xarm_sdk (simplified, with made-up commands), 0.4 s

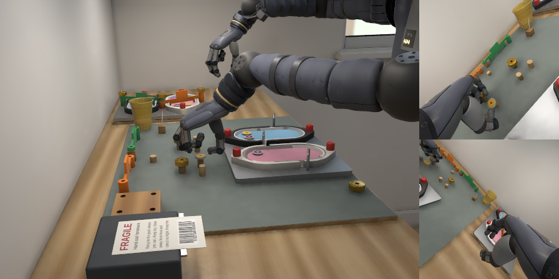R 519 -371 146, 0 0 -100, 97 26 0, 34, tips 15 22 124, 24 71 126, 6 71 125, -10 40 66, -22 39 60. L 634 61 39, 4 -1 -100, -96 26 -4, 19, tips 17 -23 106, 17 -71 108, 6 -43 74, -10 -41 66, -21 -39 59. Base. Camera 682 869 360, -8 -94 -33, -99 10 -3
right.set_servo_cartesian([518.8, -370.8, 145.8, 179.9, 0.0, 104.9])
right.set_gripper_position(298)
right.move_thumb(14.8, 22.2, 124.4)
right.move_index(24.1, 70.8, 125.5)
right.move_middle(6.4, 71.1, 125.0)
right.move_ring(-9.8, 40.3, 65.6)
right.move_little(-21.5, 38.9, 59.6)
left.set_servo_cartesian([633.6, 61.5, 39.1, -177.7, 0.2, -105.2])
left.set_gripper_position(171)
left.move_thumb(17.0, -22.8, 106.2)
left.move_index(16.9, -70.7, 108.0)
left.move_middle(6.1, -43.4, 74.0)
left.move_ring(-9.5, -40.5, 65.9)
left.move_little(-21.0, -39.0, 59.4)
base.move(0.0, 0.0, 0.0)

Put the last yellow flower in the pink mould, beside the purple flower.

right.set_servo_cartesian([519.0, -370.6, 145.7, 179.9, 0.0, 104.9])
right.move_thumb(15.0, 22.2, 124.0)
right.move_index(24.1, 70.9, 125.5)
right.move_middle(6.5, 71.0, 125.0)
right.move_ring(-9.8, 40.4, 65.2)
right.move_little(-21.2, 39.0, 59.1)
left.set_servo_cartesian([632.7, 61.2, 24.2, -177.6, 0.0, -105.1])
left.set_gripper_position(174)
left.move_thumb(17.1, -22.7, 106.2)
left.move_index(17.1, -71.2, 108.2)
left.move_middle(6.1, -43.4, 73.4)
left.move_ring(-9.5, -40.6, 65.8)
left.move_little(-20.8, -38.9, 59.5)
